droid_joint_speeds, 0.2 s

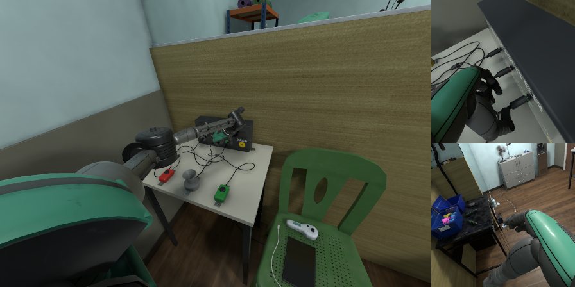R joints 66 112 -20 130 61 -100 137, 382 -500 454, 78 -22 -59, -25 -97 4, 96, tips 15 -12 123, 21 106 124, 4 106 125, -13 107 122, -28 104 102. L joints 81 48 -78 59 42 -87 124, 631 500 56, 29 5 -96, 25 -97 2, 14, tips 17 -27 107, 17 -69 108, 6 -44 71, -10 -41 63, -21 -40 56. Torso joints 228. Base. Head 42 27. Camera 132 61 499, 59 60 -54, 66 -74 -10

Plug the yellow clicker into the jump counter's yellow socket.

[0.02, 0.01, -0.03, 0.00, 0.00, 0.02, 0.00, 0.00, 0.000, 0.000, 0.000, 0.000, 0.000, 0.000, 0.000, 0.000, 0.000, 0.000, 0.000, 0.000, 0.000, 0.000, 0.000, -0.24, 0.83, 0.09, 1.10, -0.07, -0.07, 0.43, 0.86, 0.000, 0.000, 0.000, 0.000, 0.000, 0.000, 0.000, 0.000, 0.000, 0.000, 0.000, 0.005, -0.002, 0.000, 0.006, 0.000, 0.000, 0.000, 0.00, 0.00, 0.00]
